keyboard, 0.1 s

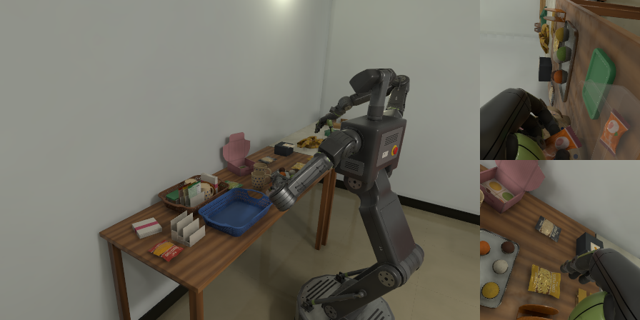R 522 515 1813, 0 100 0, -66 0 75, 96, tips 15 -12 123, 21 106 124, 4 106 125, -13 107 122, -28 104 102. L 193 760 1553, -47 68 57, -64 18 -75, 4, tips 18 -33 107, 19 -58 108, 6 -45 65, -10 -42 58, -21 -41 52. Base. Camera 830, 1 36 93, 100 -2 0

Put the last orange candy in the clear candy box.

L> d1 w1 x3
